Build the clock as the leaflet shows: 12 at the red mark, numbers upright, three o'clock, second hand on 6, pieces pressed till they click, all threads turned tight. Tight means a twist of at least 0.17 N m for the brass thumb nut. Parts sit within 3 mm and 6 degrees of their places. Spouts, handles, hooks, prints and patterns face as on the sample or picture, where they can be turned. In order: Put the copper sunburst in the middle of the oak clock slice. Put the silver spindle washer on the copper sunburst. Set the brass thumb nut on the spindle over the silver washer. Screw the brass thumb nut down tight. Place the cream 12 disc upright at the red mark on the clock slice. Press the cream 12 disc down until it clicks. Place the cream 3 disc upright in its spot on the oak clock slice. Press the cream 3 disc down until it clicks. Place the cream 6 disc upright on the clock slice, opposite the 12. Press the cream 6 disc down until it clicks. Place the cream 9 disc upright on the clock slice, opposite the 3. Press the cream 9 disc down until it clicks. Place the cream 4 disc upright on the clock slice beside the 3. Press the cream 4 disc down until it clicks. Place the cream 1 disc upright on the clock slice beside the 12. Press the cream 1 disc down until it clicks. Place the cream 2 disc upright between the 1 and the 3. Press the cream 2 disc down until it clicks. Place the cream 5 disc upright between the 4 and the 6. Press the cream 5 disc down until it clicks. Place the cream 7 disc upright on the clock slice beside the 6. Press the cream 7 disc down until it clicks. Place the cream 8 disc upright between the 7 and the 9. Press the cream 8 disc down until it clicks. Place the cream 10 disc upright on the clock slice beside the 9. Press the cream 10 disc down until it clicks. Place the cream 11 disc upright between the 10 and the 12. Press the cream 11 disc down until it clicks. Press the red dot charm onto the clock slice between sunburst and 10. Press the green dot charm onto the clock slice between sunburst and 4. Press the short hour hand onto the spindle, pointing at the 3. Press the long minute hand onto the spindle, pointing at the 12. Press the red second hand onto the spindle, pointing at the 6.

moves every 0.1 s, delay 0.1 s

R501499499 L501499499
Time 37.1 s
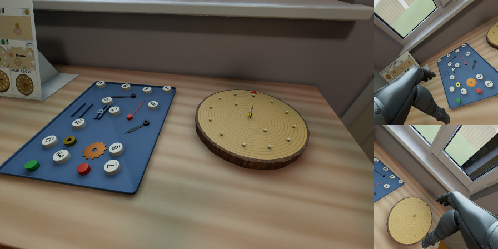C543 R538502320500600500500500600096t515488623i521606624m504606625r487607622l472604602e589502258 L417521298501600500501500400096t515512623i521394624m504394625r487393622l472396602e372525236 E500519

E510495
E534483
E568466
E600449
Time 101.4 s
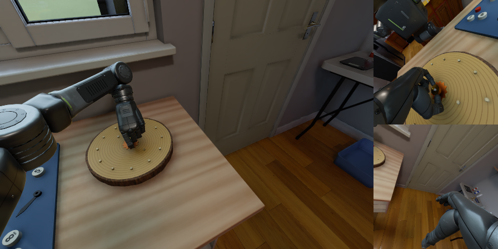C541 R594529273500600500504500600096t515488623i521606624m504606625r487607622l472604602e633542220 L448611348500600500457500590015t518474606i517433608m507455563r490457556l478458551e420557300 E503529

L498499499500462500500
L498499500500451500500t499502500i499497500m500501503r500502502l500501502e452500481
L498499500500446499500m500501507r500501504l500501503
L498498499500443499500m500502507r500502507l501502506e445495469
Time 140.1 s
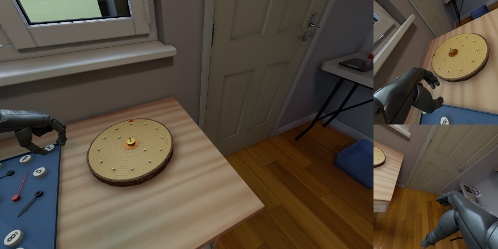C541 R595530273500600501504499600096t515488623i521606624m504606625r487607622l472604602e634542221 L399592327499600500457500410032t515476624i523429625m506429625r490460566l479461559e361556235 E503529

L463503484500454500500
L463503485500454500500
L463504485499454500500
L463505485499453500500
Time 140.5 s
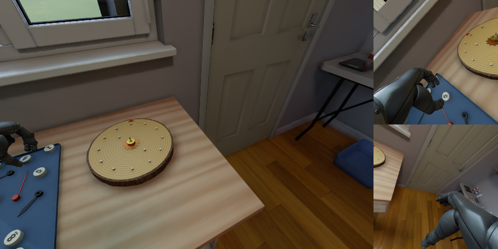C541 R595530273500600501504499600096t515488623i521606624m504606625r487607622l472604602e634542221 L384593320500600500521500402038t515479624i523427625m506427625r490460566l479461560e360560224 E503529

L463506484499453500500
L463508484499454501500
L463509485499454501500
L463511485499454500500
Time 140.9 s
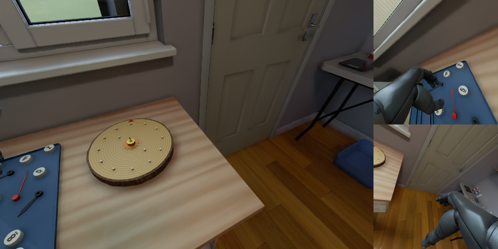C541 R595530273500600501504499600096t515488623i521606624m504606625r487607622l472604602e634542221 L367596313500600500581500442038t515479624i523427625m506427625r490460566l479461560e360559225 E503529

L464513485499454500500
L466516486499457500500
L471519488499463501500
L479522490499473501500
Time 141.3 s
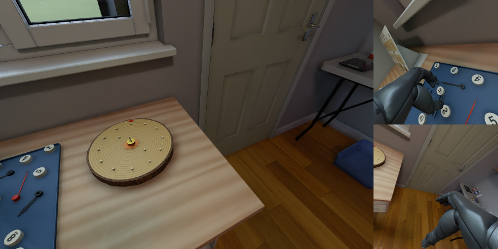C541 R595530273500600501504499600096t515488623i521606624m504606625r487607622l472604602e634542221 L352602307501600500600499500038t515479624i523427625m506427625r490460566l479461560e360558230 E503529

L488521494499484500500
L495515497500493500500
L499508499
hold
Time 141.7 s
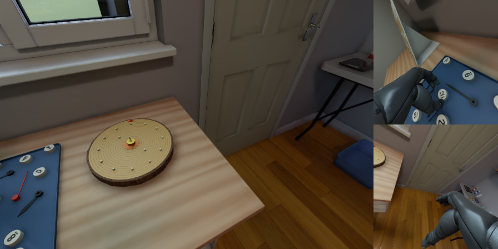C541 R595530273500600501504499600096t515488623i521606624m504606625r487607622l472604602e634542221 L348610305500600500598500521038t515479624i523427625m506427625r490460566l479461560e361558232 E503529

hold
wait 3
L502499501
hold
hold
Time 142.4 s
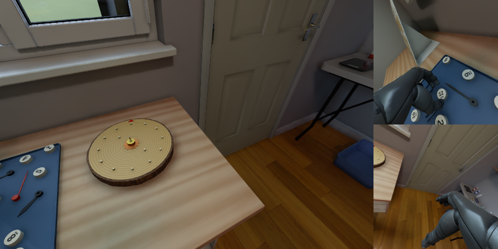C541 R595530273500600501504499600096t515488623i521606624m504606625r487607622l472604602e634542221 L348610305500600500598500521038t515479624i523427625m506427625r490460566l479461560e361559232 E503529

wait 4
L500501500
L500503500
L500507500
L501509500t500497500i500503500m500503500
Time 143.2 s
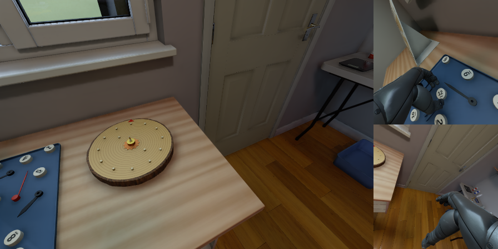C541 R595530273500600501504499600096t515488623i521606624m504606625r487607622l472604602e634542221 L348612305500600500598500520038t515479624i523427625m506427625r490460566l479461560e361559232 E503529

L501508500t500494500i500505500m500505500
L500505500m500505500
Lt500496500i500505500m500505500
Lt500496500i500505500m500505500
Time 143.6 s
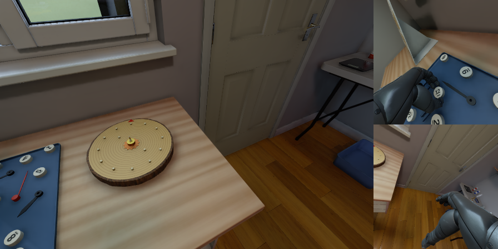C541 R595530273500600501504499600096t515488623i521606624m504606625r487607622l472604602e634542221 L348615305500600500598500521028t515474624i523431625m506431625r490460566l479461560e361559232 E503529

L501499500t500501500i500505500m500505500
Lt500496499i500501499m500502499
Lt501488497i500504499m500504498r500500498l500500498
Lt502479494i499506498m500506497r500500497l501500497
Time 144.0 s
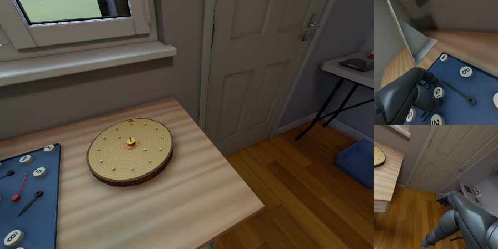C541 R595530273500600501504499600096t515488623i521606624m504606625r487607622l472604602e634542221 L348615305500600500598500520026t515475624i524434625m506434626r490460566l479461560e361559232 E503529

Lt502479494i499508498m500508497r500500497
Li498510497m499510496r500500497l501499497
Lr500500497
L500498500r500500497l500500498
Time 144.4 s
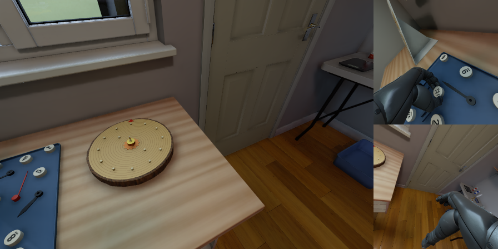C541 R595530273500600501504499600096t515488623i521606624m504606625r487607622l472604602e634542221 L348615305500600500598500520023t516472624i524433625m506434625r490460563l479461556e361559232 E503529

L500497500r500500497l500500498
L501491500
L501483500t501481494r500499497l500499498
L509476506500503500500
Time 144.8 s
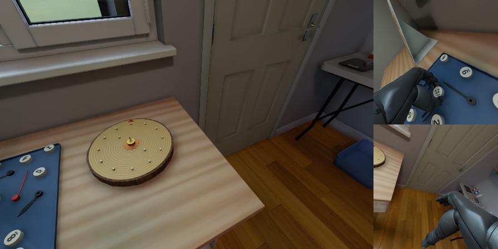C541 R595530273500600501504499600096t515488623i521606624m504606625r487607622l472604602e634542221 L348613305500600500598500520023t516472624i523434625m505434625r490460559l479460554e361559232 E503529

L521473515500508500500
L535474525500514500500r499499499l500499499
L545478532500519500500
L550483537500521500500
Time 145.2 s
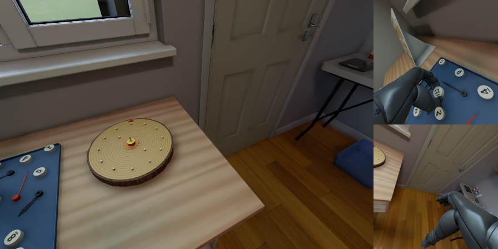C541 R595530273500600501504499600096t515488623i521606624m504606625r487607622l472604602e634542221 L358602312500600500600500507023t515472624i523434625m505434625r490459557l478459552e362557240 E503529

L552487538500522500500i499510497r500499499l500499499
L553490539500522500500e512490535
L553492539500523500500
L552493538500522500500
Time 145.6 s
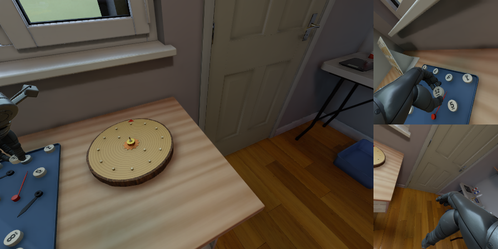C541 R595530273500600501504499600096t515488623i521606624m504606625r487607622l472604602e634542221 L376598326500600500598500479023t515472624i523434625m505434625r490458556l478458551e365555251 E503529

L553496538500522500500
L552497538500522499500
L553498539500523499500e524494535
L553500538501523500500e525493532
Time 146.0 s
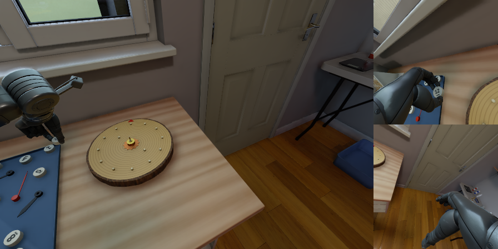C541 R595530273500600500504500600096t515488623i521606624m504606625r487607622l472604602e634542220 L398596343500600499586500450023t515472624i523434625m505434625r490458556l478458551e373552266 E503529

L553500538501523500500
L553501538501522500500
L551504538501522499500
L549506536501521499500
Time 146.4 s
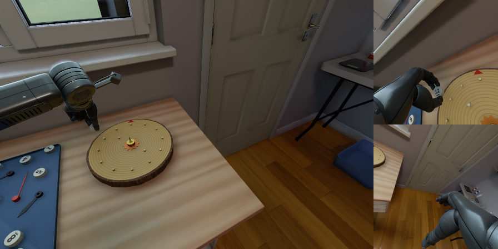C541 R595530274500600500504500600096t515488623i521606624m504606625r487607622l472604602e634542220 L420597359499600499566499425023t515472624i523434625m505434625r490458556l478458551e385551280 E503529

L543508532501519500500
L534512525501515500500
L520515515501509500500e515506511
L508514506501504499500e506504505
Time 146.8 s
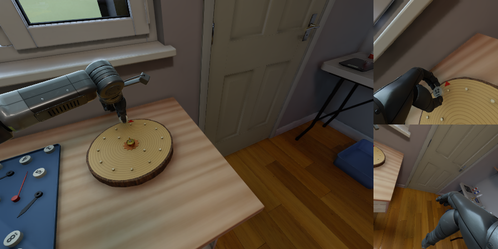C541 R595530273500600500504500600096t515488623i521606624m504606625r487607622l472604602e633542220 L439602373499600499542499409023t515472624i523434625m505434625r490458556l478458551e398554291 E503529

L501509502
hold
L498501499
hold
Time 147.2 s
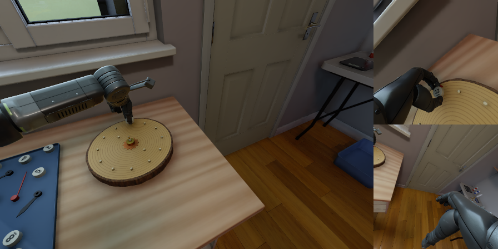C541 R595529273500600501504499600096t515488623i521606624m504606625r487607622l472604602e633542220 L440605374500600500540500408023t515472624i523434625m505434625r490458556l478458551e398554291 E503529

hold
hold
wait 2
L498498498
hold
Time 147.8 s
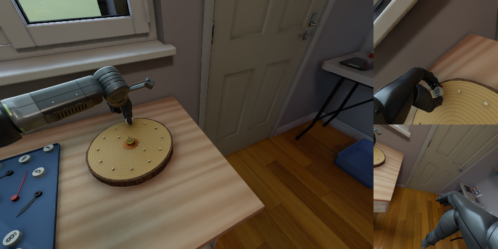C541 R595529273500600500504500600096t515488623i521606624m504606625r487607622l472604602e633542220 L440605374500600500540500408023t515472624i523434625m505434625r490458556l478458551e398554291 E503529

hold
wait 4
L500501499
L501503500
L501505500
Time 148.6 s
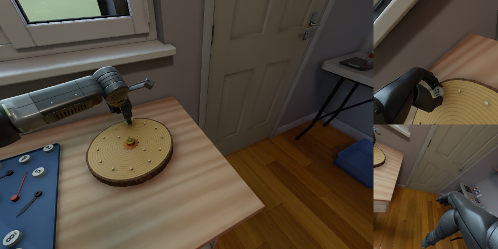C541 R595529273500600500504500600096t515488623i521606624m504606625r487607622l472604602e633542220 L440605374500600500540500408023t515472624i523434625m505434625r490458556l478458551e398554290 E503529

L500505499
L499507498
L499508499
L499507499
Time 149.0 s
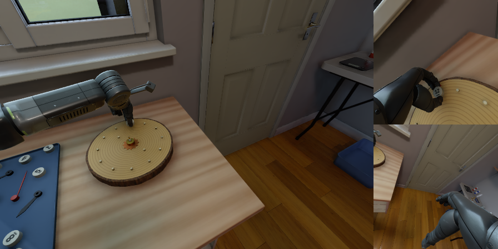C541 R595529273500600500504500600096t515488623i521606624m504606625r487607622l472604602e633542220 L440608374500600500540500408023t515472624i523434625m505434625r490458556l478458551e398555291 E503529

L499508499
L499508499
hold
Lt501481495m501508498r500499499
hold
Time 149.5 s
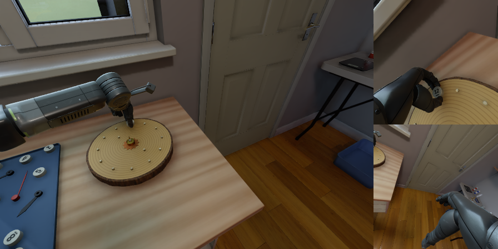C541 R594530273500600501504499600096t515488623i521606624m504606625r487607622l472604602e633542221 L440608375500600501540501408023t515472624i523435625m506435624r490458556l478458551e398556291 E503529

hold
L499510499t502471489i498514496m500513495l500501500
L499512499t503465486i498517495m499516494
Lt504465485
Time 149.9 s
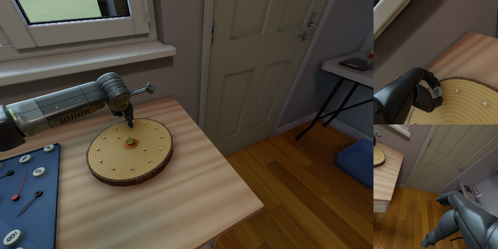C541 R595530273500600501504499600096t515488623i521606624m504606625r487607622l472604602e633542221 L440609375500600501540501408022t514472624i523435625m507435624r490457555l478458551e398556291 E503529

Lt505465485m499517493
hold
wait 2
L499505499
L499500499t503473490i498513496m499513495
